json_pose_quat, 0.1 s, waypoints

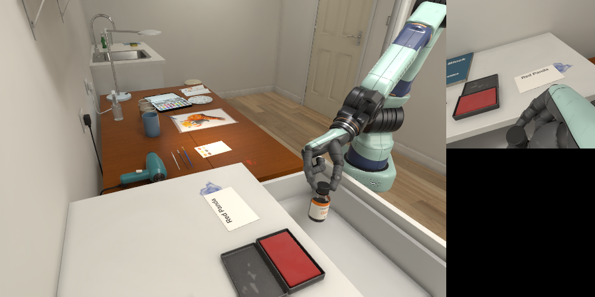R 572 -167 1010, 72 22 -66, 30 -96 1, 13, tips 15 27 124, 15 65 125, 6 45 62, -10 42 56, -22 42 51. Camera 1079 -193 1357, -81 -33 -49, -38 93 -1
{"arm": {"position": [0.572, -0.167, 1.010], "rotation": [0.060, -0.899, -0.137, -0.411], "gripper": 0.013, "thumb": [0.015, 0.027, 0.124], "index": [0.015, 0.065, 0.125], "middle": [0.006, 0.045, 0.062], "ring": [-0.010, 0.042, 0.056], "little": [-0.022, 0.042, 0.051]}}

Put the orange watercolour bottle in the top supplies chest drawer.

{"arm": {"position": [0.577, -0.164, 0.963], "rotation": [0.051, -0.902, -0.115, -0.412], "gripper": 0.000, "thumb": [0.016, 0.036, 0.122], "index": [0.016, 0.056, 0.123], "ring": [-0.010, 0.042, 0.057], "little": [-0.022, 0.042, 0.050]}}
